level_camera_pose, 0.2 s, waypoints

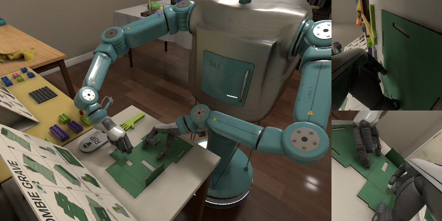R -162 563 474, 13 98 -11, 74 -17 -65, 28, tips 16 17 107, 16 77 108, 6 44 74. L -53 566 472, -51 66 -55, 74 2 -67, 39, tips 9 -11 124, 12 -87 125, 6 -44 73. Base. Camera 1337, -1 62 78, 100 1 0
R459641369513598489574483435028t500500500i500500500m500500500 L487642368449566445574502433039t500500500i500500500m500500500 B500500500

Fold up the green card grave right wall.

R459641368513598489574483435028i499501500 L487645367452568445575500434043t506503500i503501501m500500499
